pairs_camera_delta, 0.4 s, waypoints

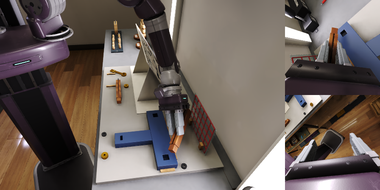R -468 72 350, 42 64 64, -28 76 -59, 94. L 115 124 602, 9 99 -9, -67 13 73, 23. Base. Camera 602, 1 -77 -64

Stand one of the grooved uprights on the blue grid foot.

R: position x=+0 y=+0 z=+0 rotation rx=+0.0 ry=+0.1 rz=-0.1 | L: position x=-26 y=+9 z=-29 rotation rx=+5.7 ry=+47.7 rz=-3.2 grip=-11 | base forward=+0 left=+0 turn_left=+0.0
